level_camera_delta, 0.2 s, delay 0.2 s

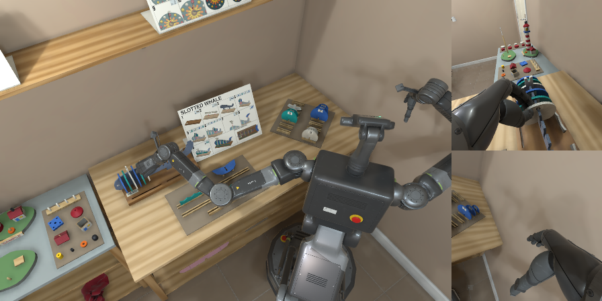R 724 962 944, 0 100 0, 37 0 93, 96, tips 15 -12 123, 21 106 124, 4 106 125, -13 107 122, -28 104 102. L -448 1206 852, -31 88 37, 82 5 57, 1, tips 15 -38 124, 24 -54 125, 7 -54 125, -10 -43 56, -22 -42 51. Base. Camera 1360, -4 79 62, 100 4 0

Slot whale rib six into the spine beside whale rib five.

R500500500t500500500 L501498500500500500499t501500500i500500500m501500500r500500500l500500500 B500500500
